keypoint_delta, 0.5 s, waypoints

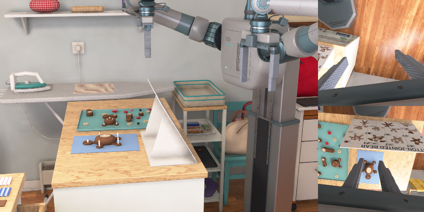R -51 329 1893, 0 100 -1, 7 -1 -100, 40. L 320 338 1390, 0 100 0, 48 0 -87, 128. Base. Camera 736, 0 29 96, 100 1 0

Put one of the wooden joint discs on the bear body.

R435571660518499499480500502 L500500500500500501500500500 B500500500
